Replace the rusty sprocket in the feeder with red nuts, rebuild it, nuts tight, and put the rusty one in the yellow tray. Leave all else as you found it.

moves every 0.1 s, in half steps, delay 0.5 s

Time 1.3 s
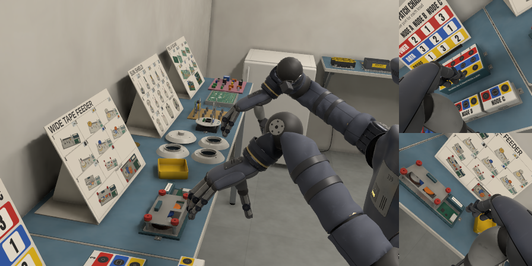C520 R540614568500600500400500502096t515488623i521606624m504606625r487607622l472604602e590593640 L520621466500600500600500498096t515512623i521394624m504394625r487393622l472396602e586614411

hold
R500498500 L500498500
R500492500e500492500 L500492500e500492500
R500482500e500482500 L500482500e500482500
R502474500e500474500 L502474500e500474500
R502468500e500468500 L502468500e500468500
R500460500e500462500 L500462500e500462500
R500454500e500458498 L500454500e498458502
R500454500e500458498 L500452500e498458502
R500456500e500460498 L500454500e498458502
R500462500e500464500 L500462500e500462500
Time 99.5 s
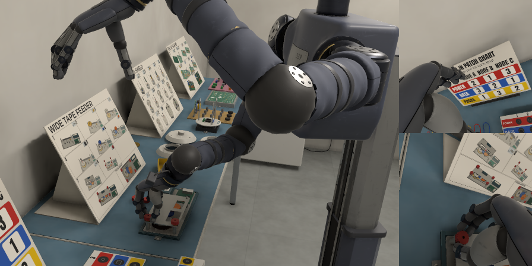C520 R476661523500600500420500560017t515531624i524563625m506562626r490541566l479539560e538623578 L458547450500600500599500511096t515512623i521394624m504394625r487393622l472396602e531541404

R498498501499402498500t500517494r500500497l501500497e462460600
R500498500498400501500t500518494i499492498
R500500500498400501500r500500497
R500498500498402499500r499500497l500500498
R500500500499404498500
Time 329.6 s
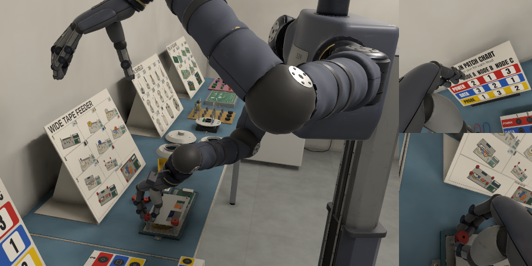C520 R476660524500600500418500557015t515531624i524561625m506562625r490542556l478542551e541624577 L458547450500600500599500511096t515512623i521394624m504394625r487393622l472396602e531541404

R501500502498394501500i500501500m500502500r500501504
R500500500500394500500i500502500r500499504l500498505e439438592
R498498501499394498500t500499500i500502501r500499503l500499504
R499500502499394498500r500497504
R498500501498402499500l501500502
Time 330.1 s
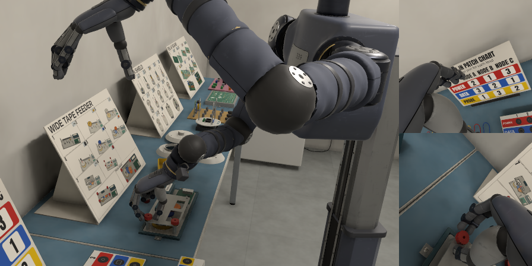C520 R477660524500600501402500481022t515528624i524565625m506565625r490541556l478541552e535620601 L458547450500600500599500511096t515512623i521394624m504394625r487393622l472396602e531541404

R496498501498412499500r500499503
R496498501498416499500l501500502
R496498501499416498500r500501501l500500502
R498498499499412498500r500501501
R497498497499404498500r500501501
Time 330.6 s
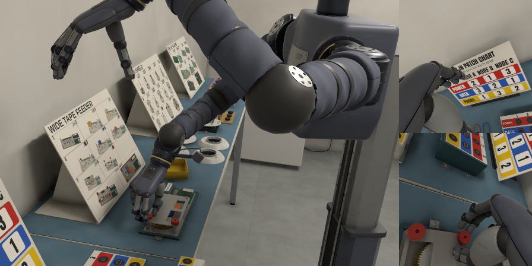C520 R477661524500600501462501408025t515527624i524567625m506567625r490539563l478540556e516601618 L458547451500600500599500511096t515512623i521394624m504394625r487393622l472396602e531541404

R499498498499398498500r500501501l500500501
R499498498500394500500
R499498498500392500500r500500501
R499498498500394500500e468472395
R499500498500394500500e473464397
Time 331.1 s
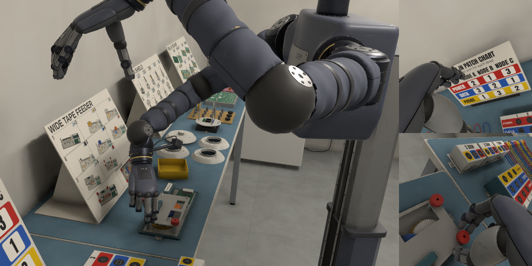C520 R476660524500600501543501410025t515527624i524567626m506567625r490540565l478539559e503592608 L458547451500600500599500511096t515512623i521394624m504394625r487393622l472396602e531541404

R500500500501392502500
R500500500502392501500
R500500500502394501500
R500500500502402501500
R500500500502438501500
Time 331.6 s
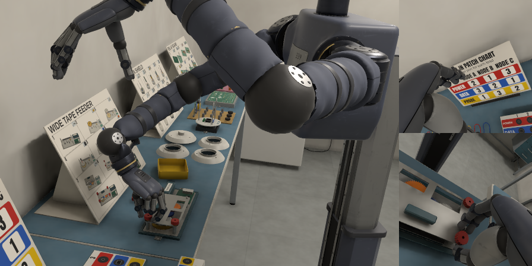C520 R476660524500600499599500488025t515527624i524567626m506567625r490540566l478539560e494586582 L457547450500600500599500511096t515512623i521394624m504394625r487393622l472396602e531541404

R500500500500478500500
R498500501500496500500
hold
Rt500503500i500495500m500496500
Rt500504500i500494500
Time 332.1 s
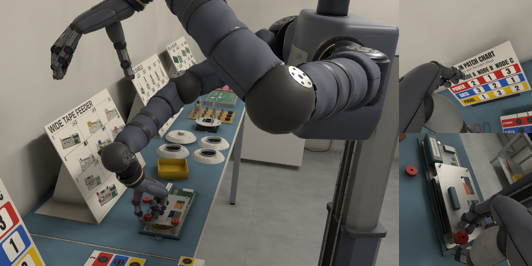C520 R476660523500600500572500569025t515527624i524567626m506567625r490540566l478539560e494582566 L458547450500600500599500511096t515512623i521394624m504394625r487393622l472396602e531541404

R502500499500504500500i500494500m500496500
R502500501500514500500t500504500m500496500
R501500502500526500500i500499499
R500500500500550500500t500504499i499496499m500498499r500500499
R500500500500574500500t502509497i499494498m500497498r500500497l501500498
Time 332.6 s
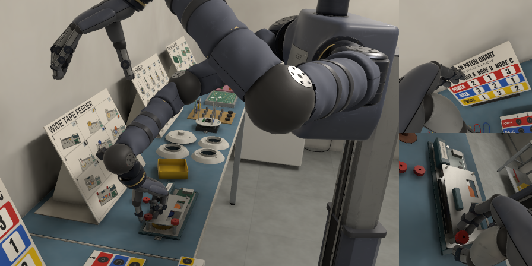C520 R476660523500600500572500569020t515529624i524564626m506564625r490540566l478539560e494582566 L458547450500600500599500511096t515512623i521394624m504394625r487393622l472396602e531541404

R498500501500592500500t502514495i498491497m500494497e499514554
R501500502498602501500t502513496r500500497l501501497
R501500502498608501500r500500497
R501500502500610500500m499494498r500500497l501500498e519522603
R501500502500608500500t503515495i498491497m499493497r500500497l500500498
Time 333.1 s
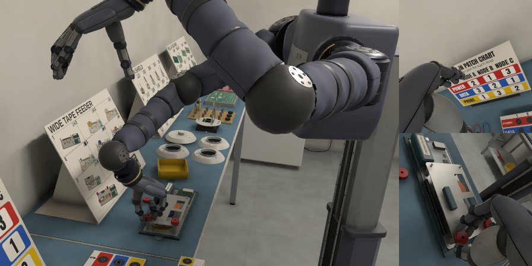C520 R476660523500600500596500529015t515532624i524561625m506562625r490540564l479539559e494585570 L458547450500600500599500511096t515512623i521394624m504394625r487393622l472396602e531541404

R500500500500608500500t503517495i498490497m499492497r500500497l500500498
R500500500500610500500t504519494i498489497m500491497l500500498e539516601
R501500502498608501500r500501497l500501498
R502500501498596501500t503517495i498490497m500493497l500501498e543514571
R502502501500586500500t503517494i498489496m500492496l500501498
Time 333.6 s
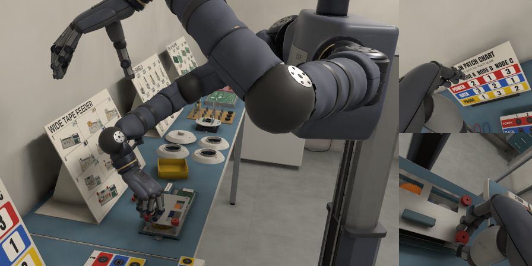C520 R476660524500600501581501442014t514532624i524560625m506561625r490540561l479540555e498590595 L458547451500600500599500511096t515512623i521394624m504394625r487393622l472396602e531541404

R502502499500582500500t502514496i499491497m500493497r499501499l500501498
R504502499500582500500t502512496i499492497m500494497e547536518
R504502499500582500500r499502499
R502502499502588501500t503511497i498493498m499495498
R502502499502600501500t504511497
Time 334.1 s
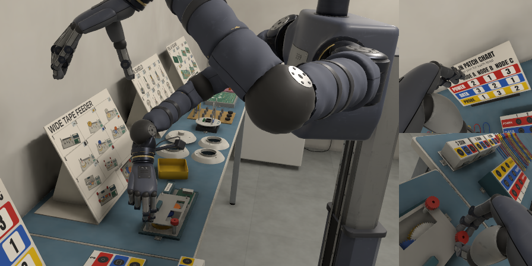C520 R476660524500600500500500400013t515533624i524560626m506561625r490541557l478541552e508594617 L458547451500600500599500511096t515512623i521394624m504394625r487393622l472396602e531541404

R499500498502608501500t504513496m499494497
R499502498502612501500i498492497
R499502498502612501500m500494498
R500500500502612499500e540544385
R500500500502612499500t503515495
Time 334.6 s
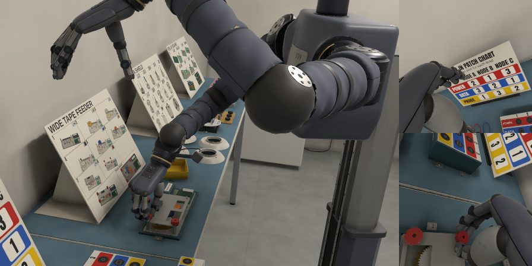C520 R477660524501600499426500433014t514532624i524560626m506561625r490542556l478542551e524608615 L457547451500600500599500511096t515512623i521394624m504394625r487393622l472396602e531541404

R501500498504610499500
R504500499504582499500e508500404
R504500499504538499500
Rt502512497m500495498
Rt502509497i499494498m500496498
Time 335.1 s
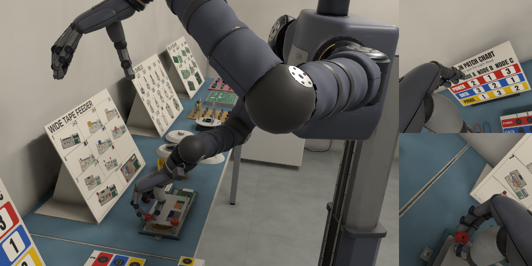C520 R476660524500600498405501531014t515532624i524560625m506560625r490543556l478542551e538623588 L458547450500600500599500511096t515512623i521394624m504394625r487393622l472396602e530541404

hold
Rt502510497
Rt501508498i499495499m500497499
R500500500500498500500t500502500i500499500m500499500
R500500500500492500500t500499500i500501500m500501500
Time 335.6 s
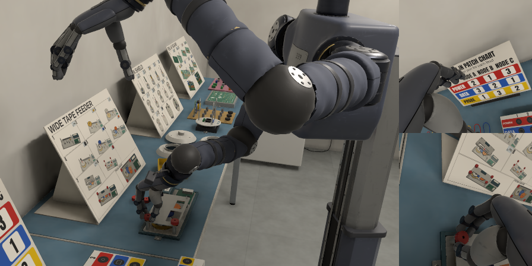C520 R476660524500600500423500563014t515532624i524560625m506561625r490543556l478542551e539623576 L457547451500600500599500511096t515512623i521394624m504394625r487393622l472396602e531541404

R500500500500476500500t500498500i500502500m500502500
R500500500500456500500t500497500i500503500m500504500
R501500502500434500500t500496500i500504500m500504500
R501500502500416500500t500498500e482488597
R501500502500402500500t500499500i500503500m500502500r500500503l500498504
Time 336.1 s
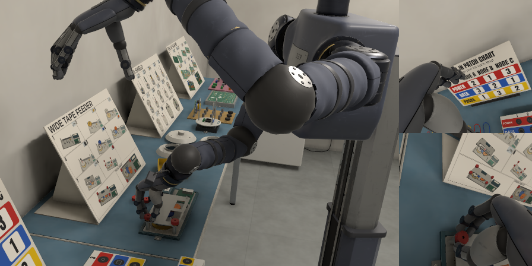C520 R476660523500600500419500559017t515530624i524562626m506562625r490543556l478542551e539623576 L458547450500600500599500511096t515512623i521394624m504394625r487393622l472396602e531541404

R501500502498396499500r500499504l500499503
R501500502498394499500t500499500r500498507l501498506e452450603
R500498500498394501500r500499504l500500503
R500498500499394498500m500501500r500501504l500500503
R499500502499396498500r500500502l500500502
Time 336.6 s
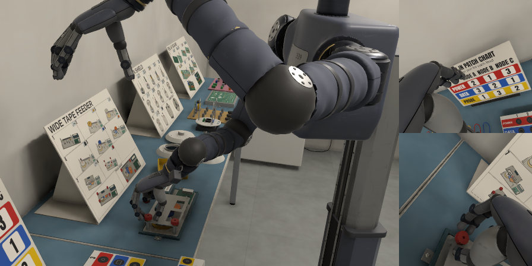C520 R476660524500600501400500499024t515527624i524566626m506566625r490542556l478542551e535620597 L458547450500600500599500511096t515512623i521394624m504394625r487393622l472396602e531541404

R497498503498404499500r500500502
R496498501498414499500
R496498501499418498500r500499501l501500501e440444486
R496498501499416498500r500499501
R498498499498414499500
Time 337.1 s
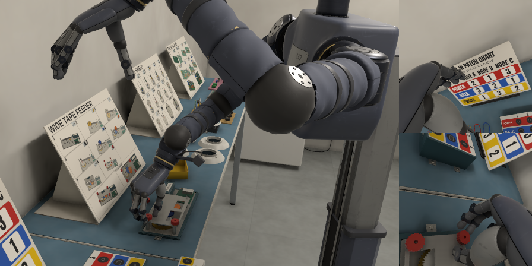C520 R477661524500600501455501411026t515526624i524567626m506567625r490541564l478540558e519604618 L458547451500600500599500511096t515512623i521394624m504394625r487393622l472396602e531541404

R499500496498406499500r500500501l500499501
R499498496500398500500
R499498498500394500500i499499499
R500500500500392500500e463478398
R500500500500392500500
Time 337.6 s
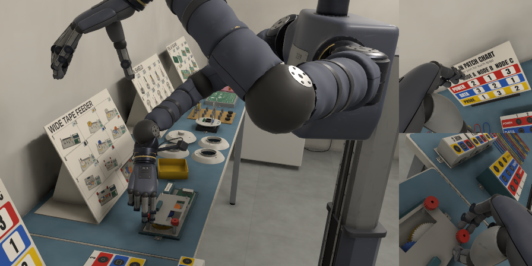C520 R476661524500600501525501403026t515526624i524567626m506568625r490540565l479540559e504591613 L458547451500600500599500511096t515512623i521394624m504394625r487393622l472396602e531541404

R499498498500394500500
R499500498502394501500
R500500500502392501500e496474412
R500500500501392502500
R498500501501400502500
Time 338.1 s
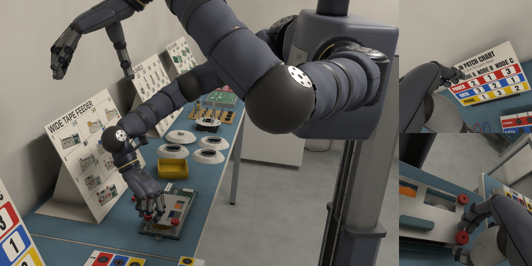C520 R476660524500600499595500468026t515526624i523567625m506568625r490540566l478539560e495587587 L457547450500600500599500511096t515512623i521394624m504394625r487393622l472396602e530541404

R500500500502438501500
hold
hold
Rt500503500i500497500m500496500
R500500500500502500500t500504500
